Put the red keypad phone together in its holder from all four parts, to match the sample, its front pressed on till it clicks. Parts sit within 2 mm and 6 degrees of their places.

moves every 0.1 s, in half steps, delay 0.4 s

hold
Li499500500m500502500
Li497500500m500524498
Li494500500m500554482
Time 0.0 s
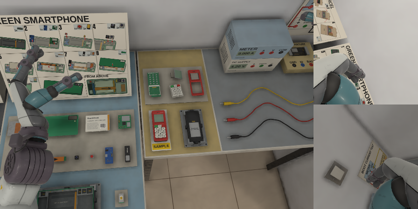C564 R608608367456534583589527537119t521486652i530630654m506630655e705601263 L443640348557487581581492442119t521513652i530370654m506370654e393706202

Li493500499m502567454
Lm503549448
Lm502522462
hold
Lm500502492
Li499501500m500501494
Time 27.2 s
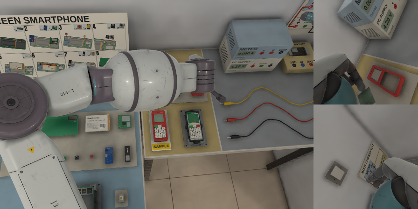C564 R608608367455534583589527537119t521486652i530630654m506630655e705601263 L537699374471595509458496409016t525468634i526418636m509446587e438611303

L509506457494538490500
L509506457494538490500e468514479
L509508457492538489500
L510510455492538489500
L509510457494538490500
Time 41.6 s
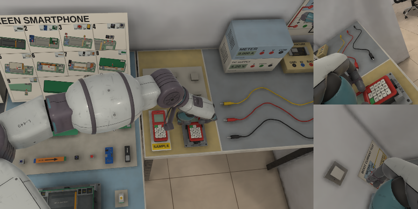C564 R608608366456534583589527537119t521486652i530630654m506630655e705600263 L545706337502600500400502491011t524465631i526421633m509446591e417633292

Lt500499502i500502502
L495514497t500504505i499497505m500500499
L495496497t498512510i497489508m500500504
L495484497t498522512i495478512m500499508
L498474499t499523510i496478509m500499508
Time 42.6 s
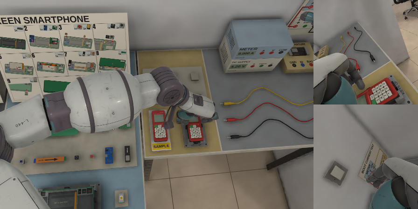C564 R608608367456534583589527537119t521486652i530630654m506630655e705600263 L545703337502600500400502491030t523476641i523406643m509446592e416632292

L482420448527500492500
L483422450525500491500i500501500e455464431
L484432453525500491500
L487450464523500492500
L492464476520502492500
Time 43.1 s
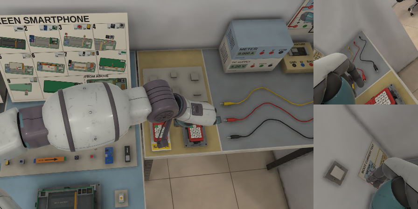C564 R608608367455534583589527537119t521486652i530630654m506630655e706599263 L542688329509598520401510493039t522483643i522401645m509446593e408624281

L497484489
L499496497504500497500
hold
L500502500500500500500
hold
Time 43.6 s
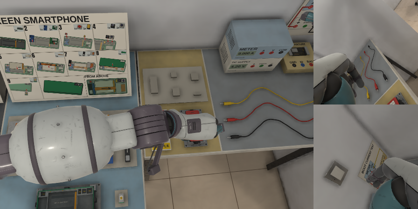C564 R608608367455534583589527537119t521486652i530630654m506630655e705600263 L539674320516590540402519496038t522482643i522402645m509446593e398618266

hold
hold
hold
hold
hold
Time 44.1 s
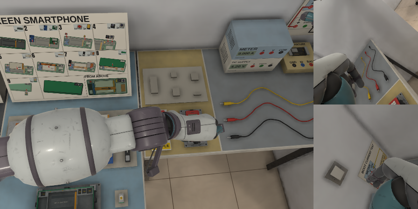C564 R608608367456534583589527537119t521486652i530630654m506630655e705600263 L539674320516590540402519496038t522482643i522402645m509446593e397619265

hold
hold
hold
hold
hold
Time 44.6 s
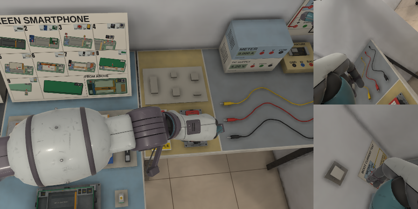C564 R608608367456534583589527537119t521486652i530630654m506630655e705600263 L539674320516590540402519496038t522482643i522402645m509446593e397619265

done
